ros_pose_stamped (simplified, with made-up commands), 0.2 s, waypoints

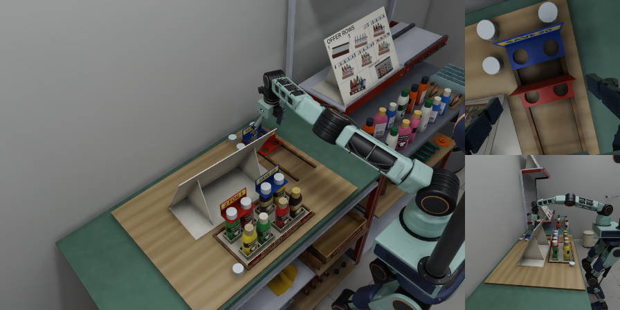R 734 6 103, 14 0 -99, 0 -100 0, 134. Base. Camera -187 918 1239, 56 -44 -70, -66 -75 -6
pose: {position: {x: 0.7343, y: 0.0055, z: 0.1028}, orientation: {x: -0.998, y: 0.002, z: -0.069, w: 0.002}}
gripper: {position: 0.1341}
base: {forward: 0.0000, left: 0.0000, turn_left: 0.000}

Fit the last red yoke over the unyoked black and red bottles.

pose: {position: {x: 0.7343, y: 0.0055, z: 0.0958}, orientation: {x: -0.998, y: 0.002, z: -0.069, w: 0.002}}
base: {forward: -0.0001, left: 0.0000, turn_left: 0.000}
